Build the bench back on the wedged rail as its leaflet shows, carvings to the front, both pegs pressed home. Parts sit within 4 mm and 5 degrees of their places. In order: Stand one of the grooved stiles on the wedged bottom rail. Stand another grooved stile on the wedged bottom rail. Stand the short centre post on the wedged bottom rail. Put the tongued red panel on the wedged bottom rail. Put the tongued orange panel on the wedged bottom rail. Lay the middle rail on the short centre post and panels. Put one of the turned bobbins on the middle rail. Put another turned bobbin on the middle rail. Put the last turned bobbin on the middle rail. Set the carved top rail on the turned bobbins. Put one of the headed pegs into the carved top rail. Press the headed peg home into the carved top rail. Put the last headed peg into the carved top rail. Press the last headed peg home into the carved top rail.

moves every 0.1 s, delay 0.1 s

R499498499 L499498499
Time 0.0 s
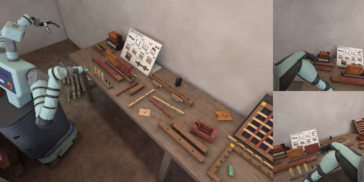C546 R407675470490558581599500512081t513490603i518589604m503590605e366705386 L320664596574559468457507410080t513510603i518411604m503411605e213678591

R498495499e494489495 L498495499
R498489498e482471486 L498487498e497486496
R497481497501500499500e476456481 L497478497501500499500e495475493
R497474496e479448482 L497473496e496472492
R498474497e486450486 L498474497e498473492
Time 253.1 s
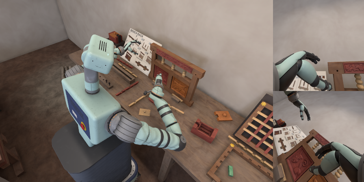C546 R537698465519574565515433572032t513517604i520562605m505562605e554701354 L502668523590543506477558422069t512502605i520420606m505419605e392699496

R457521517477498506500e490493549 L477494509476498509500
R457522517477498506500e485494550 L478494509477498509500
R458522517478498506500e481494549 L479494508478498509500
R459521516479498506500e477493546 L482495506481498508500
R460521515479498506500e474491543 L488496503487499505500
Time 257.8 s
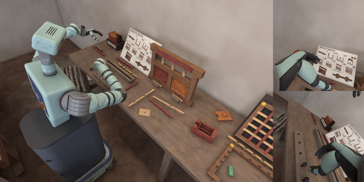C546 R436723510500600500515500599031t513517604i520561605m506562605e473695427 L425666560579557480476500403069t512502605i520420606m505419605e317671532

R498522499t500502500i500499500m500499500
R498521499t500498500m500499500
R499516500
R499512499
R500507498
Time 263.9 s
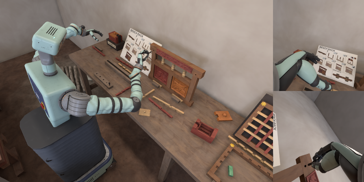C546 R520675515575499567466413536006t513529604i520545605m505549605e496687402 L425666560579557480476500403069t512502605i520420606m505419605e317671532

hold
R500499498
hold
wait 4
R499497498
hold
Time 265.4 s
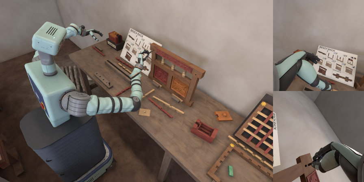C546 R521675515575499566466413537005t514529604i520544605m505549605e496687403 L425666560579557480476500403069t512502605i520420606m505419605e317671532

R504497503
R504497503t499511497i499497499
R505498502
R504498502
R504498502
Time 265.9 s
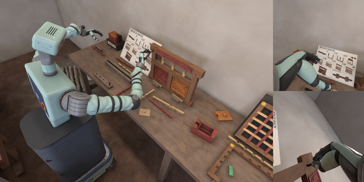C546 R523674518575499566466413537003t515530604i520543605m505549604e495686406 L425666560579557480476500403069t512502605i520420606m505419605e317671532

R504498502
R504498502
R503499501500500501500t497511496
R503499500
R502498500
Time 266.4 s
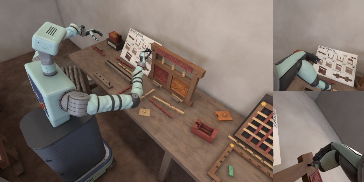C546 R525674520575499566467413537004t515530604i520543605m505549604e494685408 L425666560579557480476500403069t512502605i520420606m505419605e317671532

hold
hold
hold
R501499498
R499499497
R497498496e501498499
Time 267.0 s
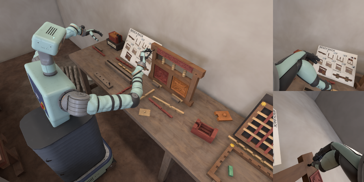C546 R526674520575499566467413537003t514530604i520543605m505549604e494685408 L425666560579557480476500403069t512502605i520420606m505419605e317671532

R495498494e502499497
R493498493e501502496
R493498493e501503496
R495497495e501501498
R497498496
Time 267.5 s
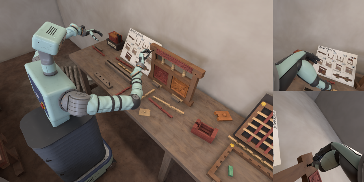C546 R523674518575500566467413537004t514530604i520543605m505549604e495685406 L425666560579557480476500403069t512502605i520420606m505419605e317671532

Rt497511496i499498499
hold
hold
hold
hold
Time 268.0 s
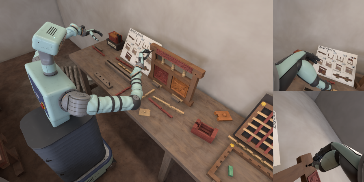C546 R522674517575499566467413537004t513530604i519543605m505550605e495686405 L425666560579557480476500403069t512502605i520420606m505419605e317671532

R500499499
R501499499500499501500
R502498500499498501500
R504498501499498501500
R504499502499498501500
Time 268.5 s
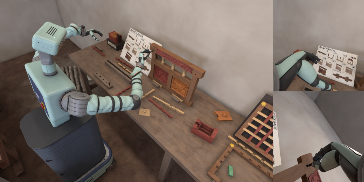C546 R523674517574501567467413537004t513530604i519543605m505550605e496685405 L425666560579557480476500403069t512502605i520420606m505419605e317671532

R503499502499498501500
R503498502
R504498501
R503498501
R503498501t497511496i500499500m499491496
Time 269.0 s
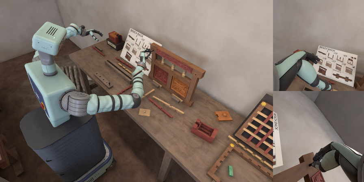C546 R525675520573502569467413538004t513530604i519543605m505550605e496684407 L425666560579557480476500403069t512502605i520420606m505419605e317671532

R502498500
R501498499
hold
hold
hold
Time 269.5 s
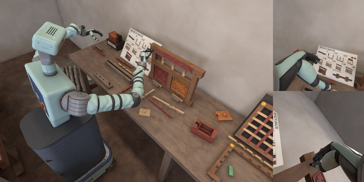C546 R526675520573502569467413538004t512530604i519543605m504550605e495683408 L425666560579557480476500403069t512502605i520420606m505419605e317671532

hold
R501498499t499515494i499497498m500488494
R502498500t499517493i499496498m500487494
R503498501
R504498502t499517493m500486493
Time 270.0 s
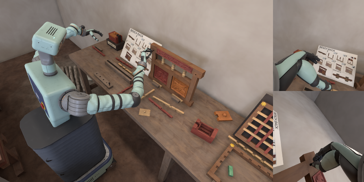C546 R527675521573502569467413538002t512531604i519542604m504550605e495683408 L425666560579557480476500403069t512502605i520420606m505419605e317671532

R504499503
R505499503
R506498503
R506498503
R507499504t498516493i500499500
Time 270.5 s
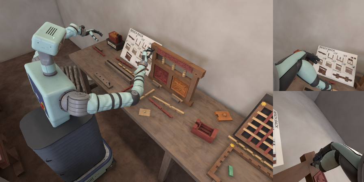C546 R529674523573502569467413537001t513532603i519541604m504550605e494682411 L425665560580557480476500403069t512502605i520420606m505419605e317671532

R507499505
R508498505
R509498505
R507498505t497515494i498494497
R504497502
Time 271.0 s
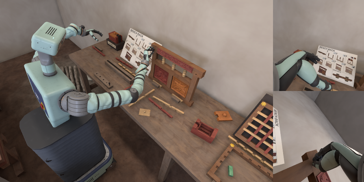C546 R532675525573502569467413537000t512534603i519541604m504546603e492680415 L425666560579557480476500403069t512502605i520420606m505419605e317671532

R503497499m501490495
R503498500
R501498499m500491496
R499498497
R497499495
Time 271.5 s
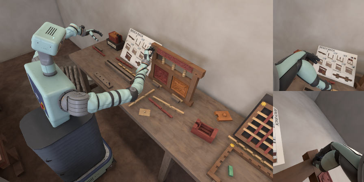C546 R532675526573502569467413537000t512533603i518540604m506546603e492680416 L425665560579557480476500403069t512502605i520420606m505419605e317671532

R495498493
R494498493
R496498495
hold
hold
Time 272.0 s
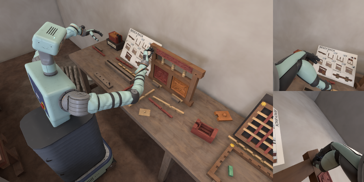C546 R530675524573502569467413537000t512533603i518540603m505546604e493682413 L425666560579557480476500403069t512502605i520420606m505419605e317671532

Rt499511496i500496498m499493497
Rt500504499i500499500m500497499
Rt500499500i500501500m500501500
Rt500499500i500502500
Rt499499500i500502500m500502500
Rt499498500i500503500m500502500
Rt500494500i500508501m500506500
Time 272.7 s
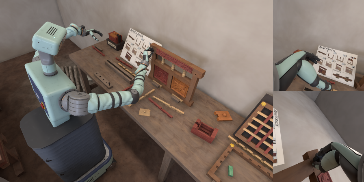C546 R530675524573502569467413537002t512530604i519541604m505548604e493682413 L425666560579557480476500403069t512502605i520420606m505419605e317671532

Rt500491500i500512501m500507501
Rt500492500i501511501m500506501
Rt500497501i501507501
R499498498i501504501
R496498495
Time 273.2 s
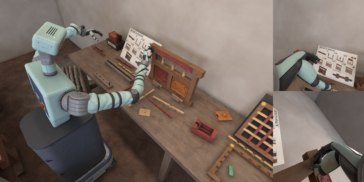C546 R530675524573502569467413538021t512521604i519554605m505555605e493682413 L425666560579557480476500403069t512502605i520420606m505419605e317671532

R493498492m500501500
R488497488
R484497484e505504484
R485498484
R488498488
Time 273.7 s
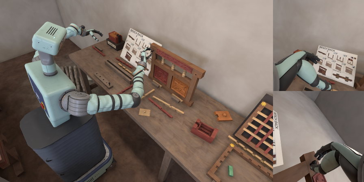C546 R525675520573503569468413538022t512522605i520556606m505557605e496684407 L425666560579557480476500403069t512502605i520420606m505419605e317671532

R493499493
R498498496
R499498498
hold
hold
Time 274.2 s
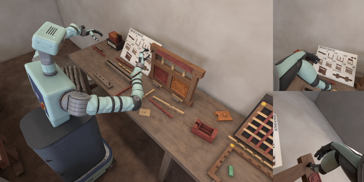C546 R522674516573503569467413538022t512522605i520556606m505557605e496685403 L425666560579557480476500403069t512502605i520420606m505419605e317671532

hold
Rt500506500i500494500m500496501
R501499499
R501499499501501499500t500506500i500494500m500495500
R502498499t500505500i500494500m500494500
R502498499t500505500i500494500m500494500
R501498500501501500500t500505500i500493500m500494500
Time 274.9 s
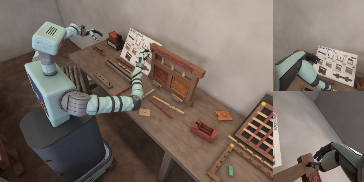C546 R523675517573501568467413537009t512529605i520549606m505551606e496685404 L425666560579557480476500403069t512502605i520420606m505419605e317671532

R502499500501501499500t500505500m500494500
R502499500t500504499m500496499
R502499500500501500500t501505498i499496498m500497498
R502499500501501500500t501510497i498494498m499495498
R503498500t501509497
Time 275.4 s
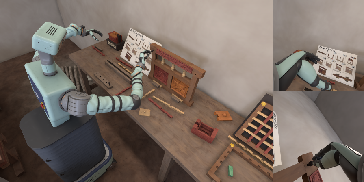C546 R524675518574500567467413537000t512535604i520542606m505544605e495685405 L425666560579557480476500403069t512502605i520420606m505419605e317671532

R504498501t501503499i500498499m500498499
R504498502m500499499
R505498503t501503499i500498499
R505498504
R505498503
